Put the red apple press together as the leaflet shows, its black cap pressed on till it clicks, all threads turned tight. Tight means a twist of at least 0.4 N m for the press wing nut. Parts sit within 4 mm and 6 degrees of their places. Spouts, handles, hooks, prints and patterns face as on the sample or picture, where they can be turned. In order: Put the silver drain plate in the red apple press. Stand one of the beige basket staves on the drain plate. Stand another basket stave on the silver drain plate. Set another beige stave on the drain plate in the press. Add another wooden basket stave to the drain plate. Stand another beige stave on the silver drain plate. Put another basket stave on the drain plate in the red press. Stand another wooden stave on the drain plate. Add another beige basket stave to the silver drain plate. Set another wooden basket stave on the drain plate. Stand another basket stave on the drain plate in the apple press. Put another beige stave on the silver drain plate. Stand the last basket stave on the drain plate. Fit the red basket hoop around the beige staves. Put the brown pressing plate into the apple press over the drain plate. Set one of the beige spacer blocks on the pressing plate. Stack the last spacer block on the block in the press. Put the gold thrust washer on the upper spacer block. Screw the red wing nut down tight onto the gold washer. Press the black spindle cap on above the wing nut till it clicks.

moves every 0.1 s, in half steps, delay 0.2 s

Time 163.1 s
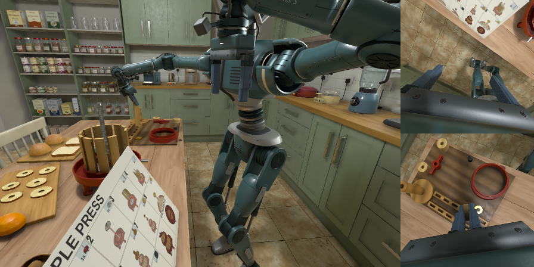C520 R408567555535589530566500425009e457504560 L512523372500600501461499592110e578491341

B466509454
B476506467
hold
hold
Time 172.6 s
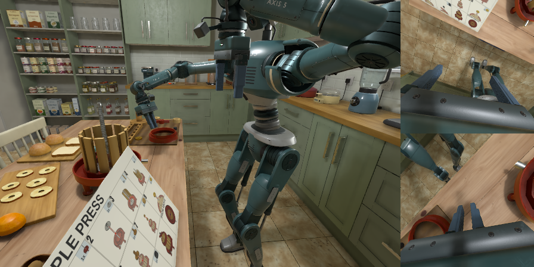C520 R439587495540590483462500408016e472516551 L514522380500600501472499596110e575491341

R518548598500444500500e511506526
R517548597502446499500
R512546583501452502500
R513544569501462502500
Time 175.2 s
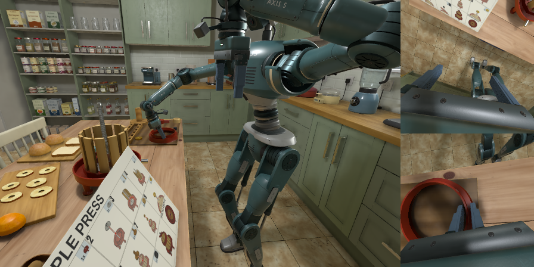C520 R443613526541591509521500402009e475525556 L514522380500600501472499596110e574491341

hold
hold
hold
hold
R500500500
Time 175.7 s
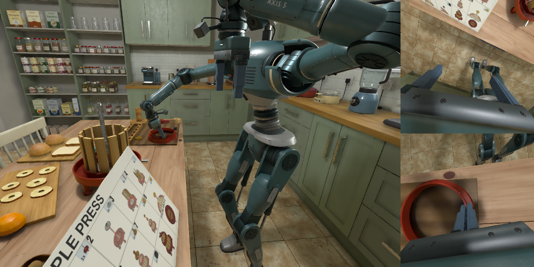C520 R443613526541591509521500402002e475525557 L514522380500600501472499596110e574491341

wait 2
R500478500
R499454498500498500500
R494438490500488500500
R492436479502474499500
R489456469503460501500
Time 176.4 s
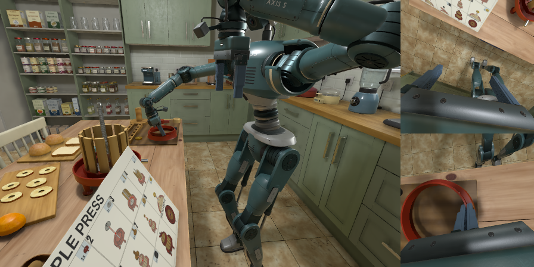C520 R443605525541591510525499403002e475520559 L514522380500600501472499596110e574491341

R486480464503452501500
R485492462502450499500
R486492464500452500500
R488494468500458500500
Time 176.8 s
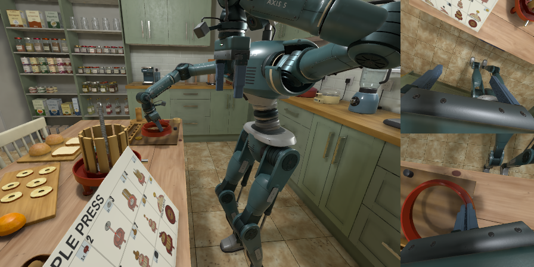C520 R440599518535591523555500416002e472518551 L514522380500600501472499596110e574491341

R489496474501466502500
R493496483501478502500
R497496490501488502500
R498498497
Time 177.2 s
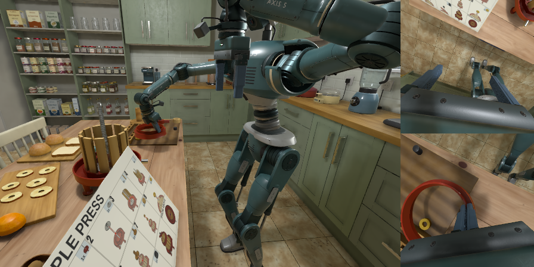C520 R438598512528591531575500433002e470517545 L514522380500600501472499596110e574491341

hold
R500500500500500500500
hold
B501499501
B504495507
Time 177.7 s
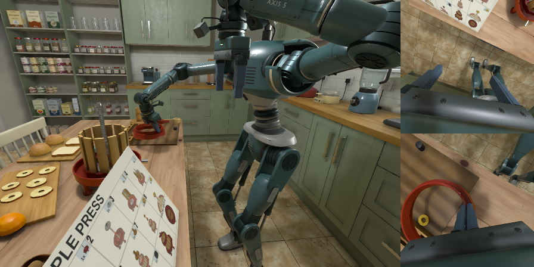C520 R438598512527591532576500435002e470517545 L514522380500600501472499596110e574491341

B510488517
B517480529
B522474537
R497500499 B524471540
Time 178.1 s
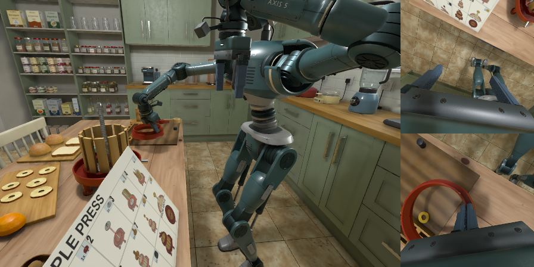C520 R432597509526591533579500438002e462517543 L514522380500600501468499595110e576491345

B522473537
B518478530
B512486520
hold
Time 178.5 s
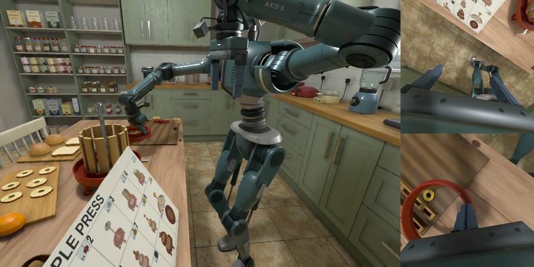C520 R417598502523591535585500447002e443517539 L512522383500600500458499591110e578491354

hold
hold
hold
hold
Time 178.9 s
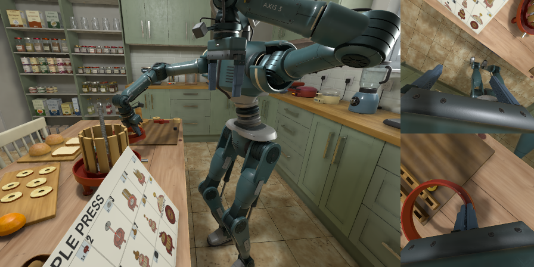C520 R414598500522591536586500449002e440517538 L512522383500600501456499590110e578491355

hold
hold
R499476491501490502500
R495450480501476502500
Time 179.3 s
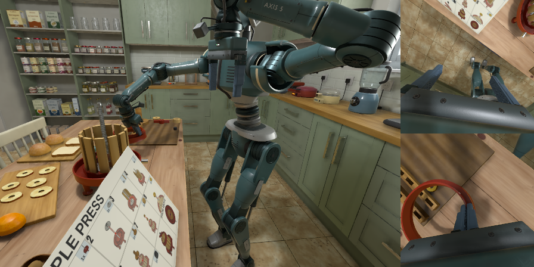C520 R414598500522591536586500449002e440517538 L512522383500600501456499590110e578491355

R492420467500462500500
R490400459502454499500
R490388455501448502500
R489386453501446502500
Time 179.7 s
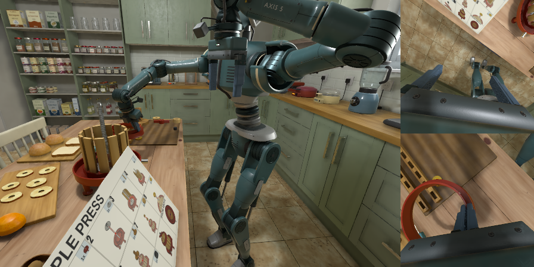C520 R413585495514591539595500468002e440509535 L512522383500600501456499590110e578491355

R488382451503444501500
R487382450503444501500
R489382449501446502500
R490384450500446500500e518420471
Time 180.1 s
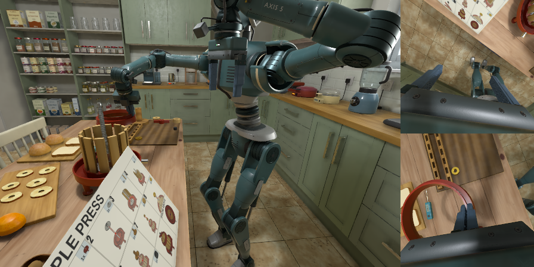C520 R411560485497591542600500508002e440496530 L512522383500600501456499590110e578491355

R490384450500446500500e522418471
R489386449501446502500
R489406446501444502500
R490432448501444502500
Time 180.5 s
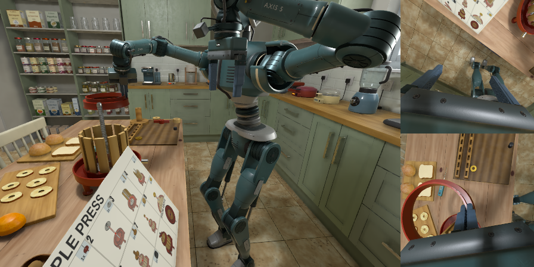C520 R409535474480591537588500548002e444481524 L512522383500600501456499590110e578491355

R490464448501444502500
R491490445500446500500
R491504445500446500500
R491508445500444500500
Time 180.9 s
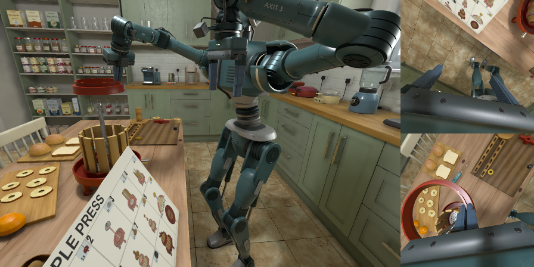C520 R407523462467591526561500579002e446477520 L512522383500600500456499590110e578491355

R495516447498446501500
R497530451498450501500
R498570469498468501500
R499606487500486500500
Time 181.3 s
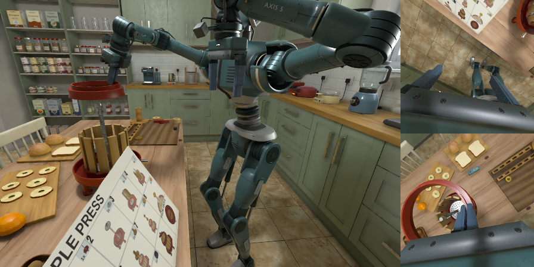C520 R405526451459591511524500597002e446480518 L512522383500600501456499590110e578491355

R501612497
R502594499
R503562501
R501534502
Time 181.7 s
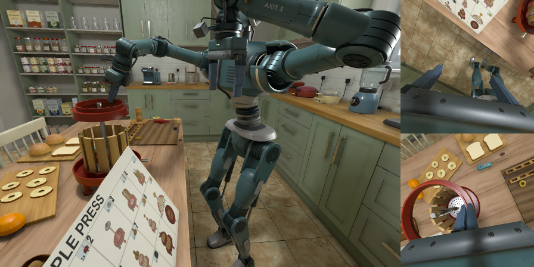C520 R405547448458591507514499599002e443490517 L512522383500600501456499590110e578491355

R501514502
R500504500497500499500
hold
hold
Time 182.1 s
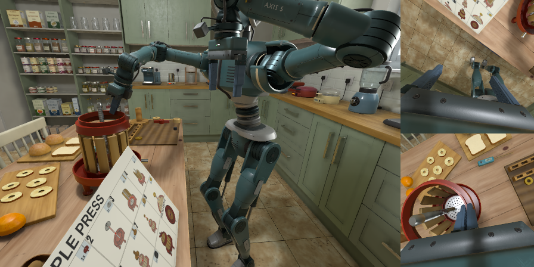C520 R405554448458591507514499599002e442492517 L512522383500600501456499590110e578491355

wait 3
R498502501
R497506502
R496508500497500499500
R496508500
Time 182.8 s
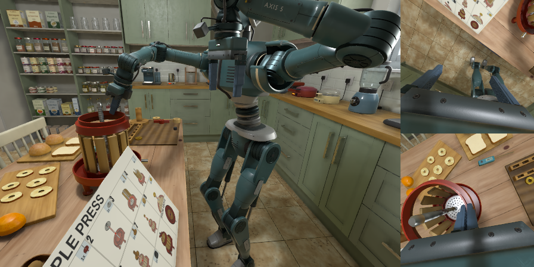C520 R405555448458591506514500599002e442493518 L512522383500600501456499590110e578491355

R496508500
R497508502
R498508501
R498508501499500498500
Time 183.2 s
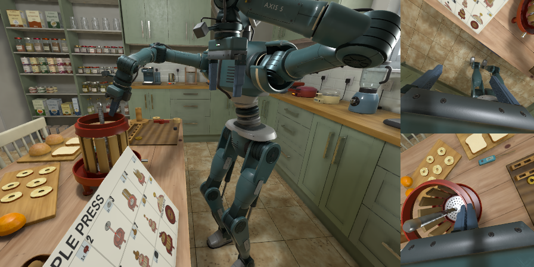C520 R404557448459591505514500599002e442494518 L512522383500600501456499590110e578491355

R497510499
R499510498
R502508499498500501500
R502508499
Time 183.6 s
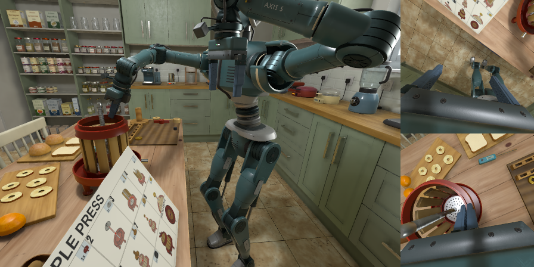C520 R403559448460591506514500599002e442495518 L512522383500600501456499590110e578491355

R500510500
R500510500
R502508499
R502508499
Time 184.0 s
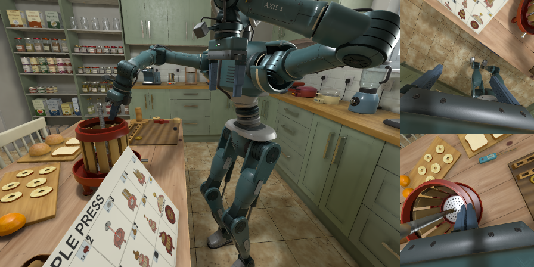C520 R403561448459591505514501599002e442496518 L512522383500600501456499590110e578491355

R500510500
R500510500
R500508500
R500506500
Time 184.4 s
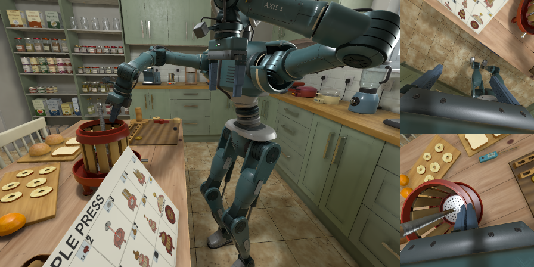C520 R403563448459591505514501599002e442498517 L512522383500600501456499590110e578491355

R501504502
hold
hold
hold
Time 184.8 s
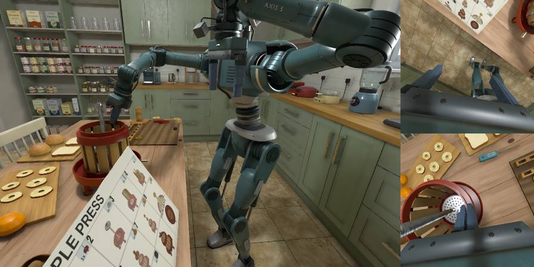C520 R403564448459591505514501599002e442498518 L512522383500600501456499590110e578491355

R499502498500500500514
hold
hold
hold
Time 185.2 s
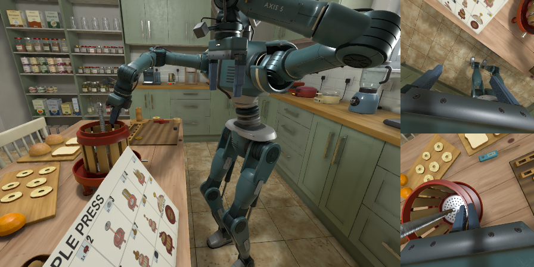C520 R403564448459591505514501599016e442498517 L512522383500600501456499590110e578491355

R501486502
R501460502
R495450526501504502540
R488464570502512503540
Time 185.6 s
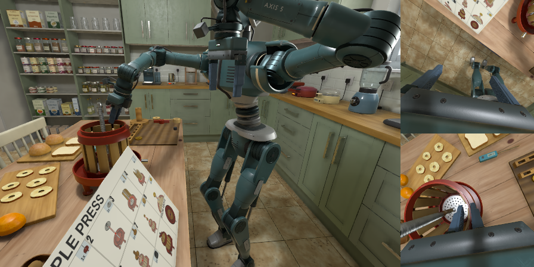C520 R404561448459591505514501599016e442496518 L512522383500600501456499590110e578491355

R483488610504520502539
R481508629505522504500
R479520635505522504500
R480524637503524505500
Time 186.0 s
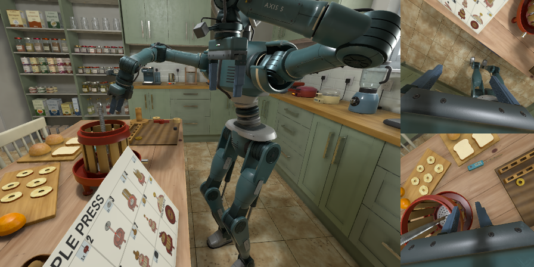C520 R400557469458590512526499597046e441493534 L512522383500600501456499590110e578491355

R479524638505524504500
R479522635505524504500
R480522637505524504500
R480522637505524504500
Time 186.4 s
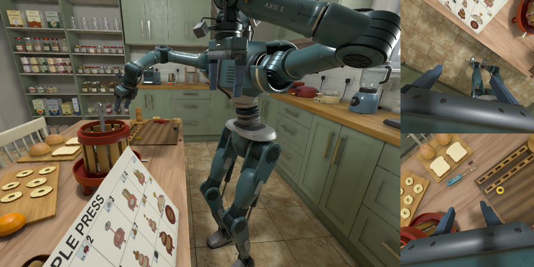C520 R395562499458588522543498590058e443495555 L512522383500600501456499590110e578491355

R480522637505526504500
R481524634506524506500
R479522635506524506500
R479522635503524505500e539510558
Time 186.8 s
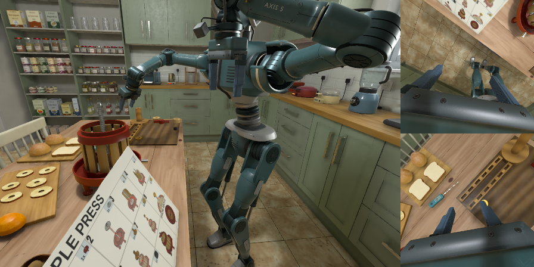C520 R391567528459585533559497581058e450499572 L512522383500600501456499590110e578491355

R480522637503524505500
R481520634506524506500
R480522637506524506500
R479522635506524506500
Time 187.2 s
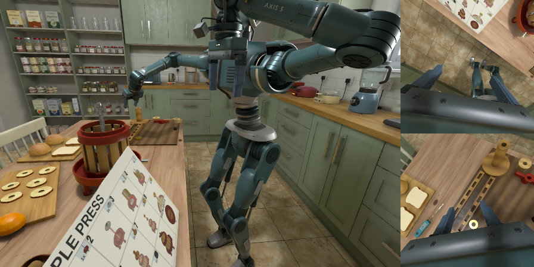C520 R386572562464582544574497567058e459502584 L512522383500600501456499590110e578491355

R479522635505524504500
R479522635505524504500
R481522634506524506500e506506503
R482522636504524507500
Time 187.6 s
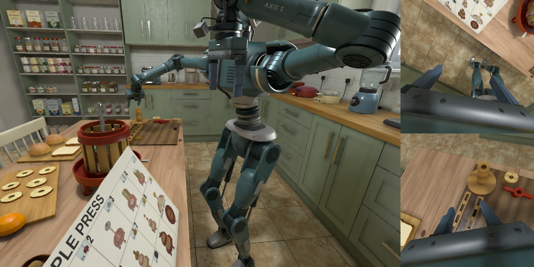C520 R382577587469580551584497555058e463506589 L512522383500600501456499590110e578491355

R481522627503522505500
R484524611505518504500
R485522578504512502500
R491520540501506502500
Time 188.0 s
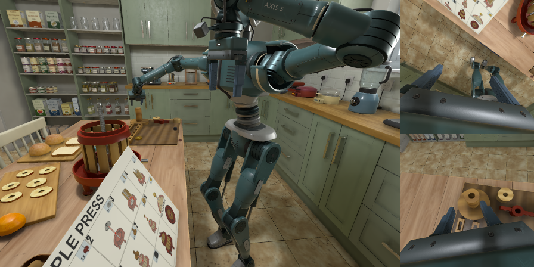C520 R379582615475577559592499540058e461508587 L512522383500600501456499590110e578491355

R495516512
hold
hold
R499500498
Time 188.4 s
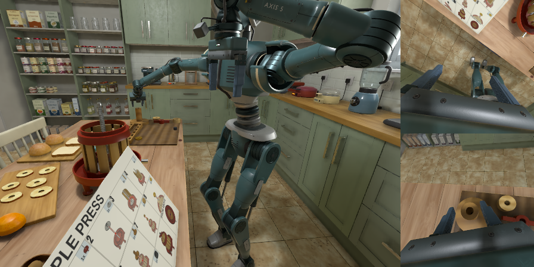C520 R378585620476577560593500537058e459510585 L512522383500600501456499590110e578491355

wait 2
R504488479500500500460
R509474456500500500460
R517472423497498499464
R526476397495498499500
